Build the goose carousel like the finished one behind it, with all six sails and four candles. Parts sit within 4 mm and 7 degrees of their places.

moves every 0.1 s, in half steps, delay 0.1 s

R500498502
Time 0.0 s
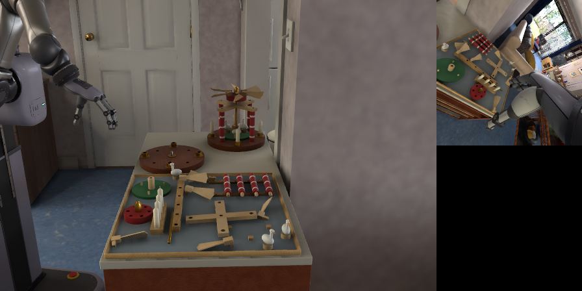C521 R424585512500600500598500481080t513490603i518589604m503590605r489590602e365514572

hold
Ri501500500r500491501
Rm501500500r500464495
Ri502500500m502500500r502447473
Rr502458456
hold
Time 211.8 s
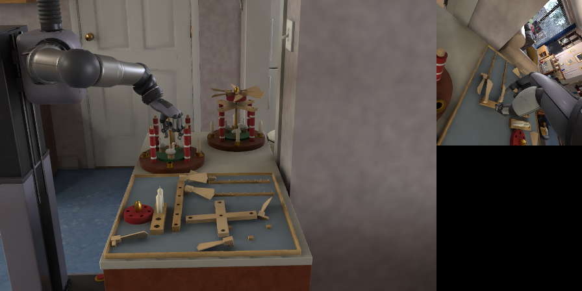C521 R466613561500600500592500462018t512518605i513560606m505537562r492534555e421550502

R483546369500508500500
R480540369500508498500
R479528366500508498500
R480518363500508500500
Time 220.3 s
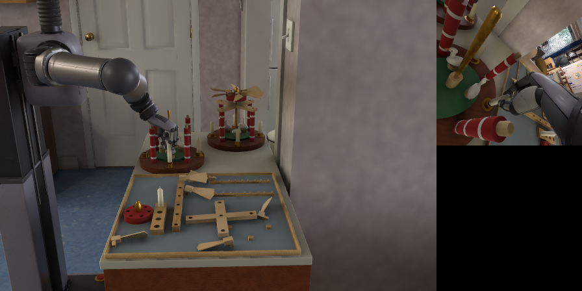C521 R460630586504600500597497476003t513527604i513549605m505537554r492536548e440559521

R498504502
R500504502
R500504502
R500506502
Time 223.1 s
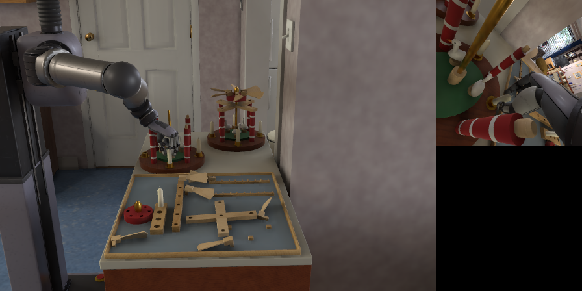C521 R460634586504600500597496476012t512522604i512556606m506537554r492535549e441561522

Rm500500503r500499505
Rm500500502
R498486502m500500502r500500503
R498466500
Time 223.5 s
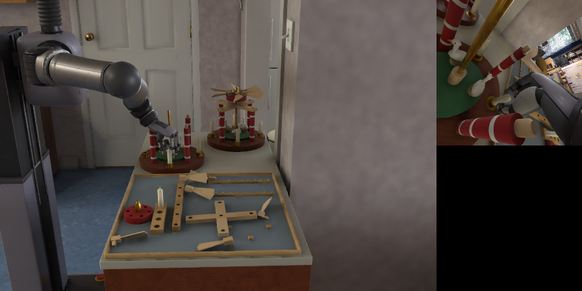C521 R460634586504600500597496476014t512521604i512559606m506536558r492534554e441561522

R503450485500502500500t500498500i500502500m500500502
R510448459500504500500
R517458425500510502500m500500502
R523474393498512502500
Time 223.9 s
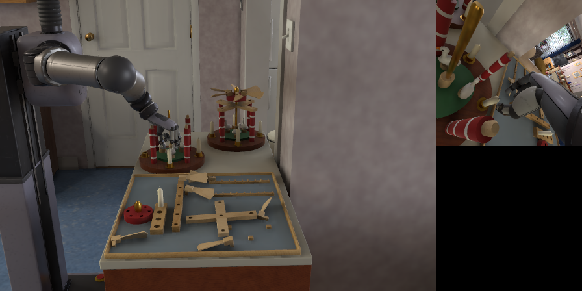C521 R461627582504600500597496475016t512519604i512560606m506536561r492534556e438557519

R523486373498514502500e398494400
R517492364498514502500m500501501e382506404
R509492362500516502500
R501492363500516502500
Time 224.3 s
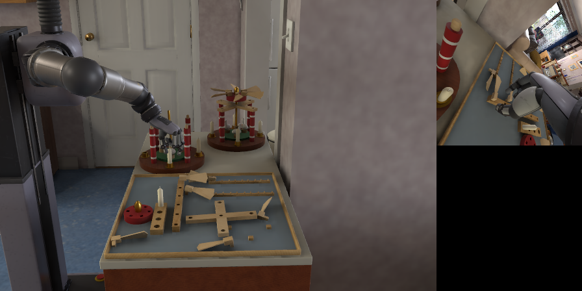C521 R465624561502600500594498467017t512519604i512561606m506536562r492534556e423555502

R492492363500516502500
R485492364498516502500
R477494366498516502500
R472498371498514502500
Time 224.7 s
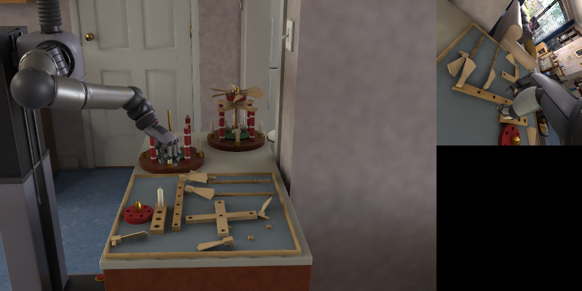C521 R464623537501600500591499459017t512519604i512561606m506537562r492534556e399558491

R475514397500512500500
R482534434500508500500
R492538469
R498526490
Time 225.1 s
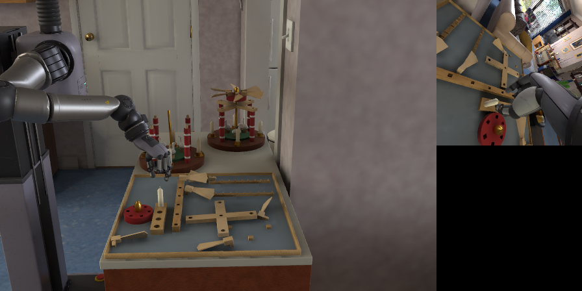C521 R460626520500600500588500453017t512519604i512561606m506537562r492534556e379565488

hold
hold
hold
R498516502
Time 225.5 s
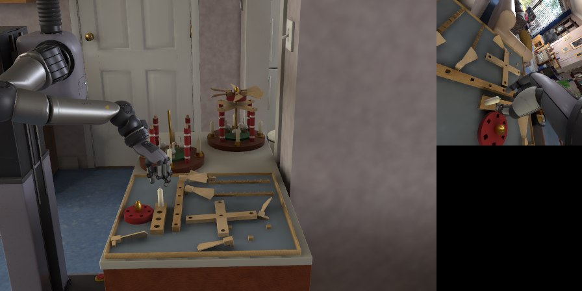C521 R460628519500600500588500453017t512519604i512561606m506537562r492534556e379565488

R501534504498500500500
R501548504
R501546504
R500532502
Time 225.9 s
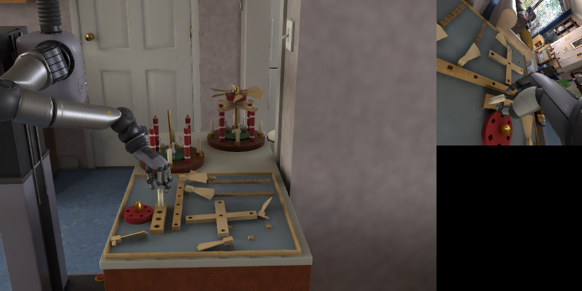C521 R460634520500600499588500453017t512519604i512561606m506537562r492534556e381564488

hold
hold
Rt500504500i500495500
Rt500505500i500494500
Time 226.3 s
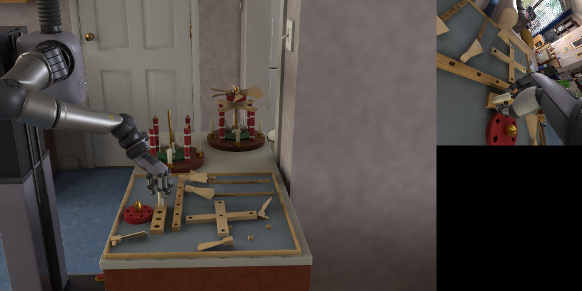C521 R460637520500600499588500453017t512519604i512561606m506537562r492534556e384564488

R500500502i500494500
Rt501504500i501493500
Rt501504500i501494500
Rt500504500i501494500
